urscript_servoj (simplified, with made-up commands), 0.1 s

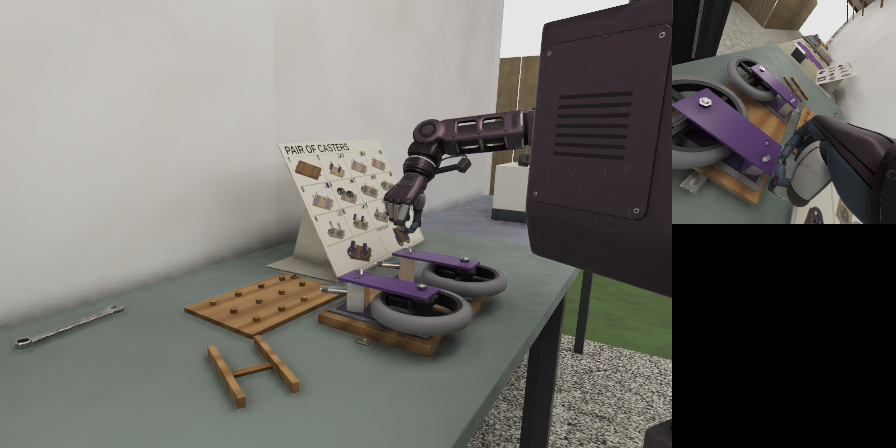R joints 88 29 -96 72 127 -74 -81, 510 -50 104, 0 0 -100, -45 89 0, 4, tips 15 26 90, 15 47 92, 6 37 54, -8 35 48, -18 34 44. Torso joints 640. Base. Camera -223 436 307, 89 -41 -21, -41 -91 1
servoj([1.5326, 0.5022, -1.6771, 1.2511, 2.2175, -1.2934, -1.4210])
rq_move(243)
set_thumb([0.015, 0.026, 0.090])
set_index([0.015, 0.047, 0.092])
set_middle([0.006, 0.037, 0.054])
set_ring([-0.008, 0.035, 0.048])
set_little([-0.018, 0.034, 0.044])
set_torso([0.640])
set_base([0.000, 0.000, 0.0000])

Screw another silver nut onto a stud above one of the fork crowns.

servoj([1.5606, 0.4873, -1.7207, 1.2624, 2.2588, -1.3152, -1.4874])
rq_move(255)
set_thumb([0.015, 0.029, 0.089])
set_index([0.017, 0.043, 0.090])
set_middle([0.006, 0.037, 0.055])
set_ring([-0.008, 0.035, 0.049])
set_little([-0.018, 0.034, 0.045])
set_torso([0.642])
set_base([0.000, 0.000, -0.0001])
